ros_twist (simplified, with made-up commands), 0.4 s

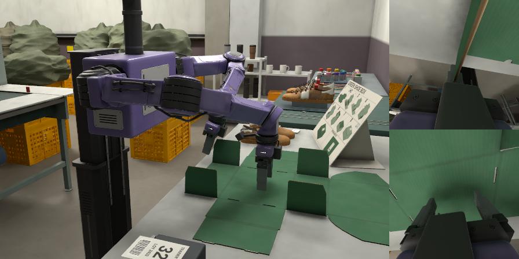R 512 -21 36, 0 0 -100, 2 -100 0, 94. L 258 144 48, -30 0 -95, 2 -100 0, 0. Base. Camera 700 -1085 508, -36 89 -28, 93 37 -1

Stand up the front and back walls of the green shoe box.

right_twist: {linear: {x: 0.000, y: -0.002, z: -0.042}, angular: {x: 0.00, y: 0.00, z: 0.00}}
right_gripper: {position: 0.094}
left_twist: {linear: {x: 0.029, y: -0.001, z: 0.022}, angular: {x: 0.00, y: 0.00, z: 0.00}}
left_gripper: {position: 0.000}
cmd_vel: {linear: {x: 0.000, y: 0.000}, angular: {z: 0.000}}
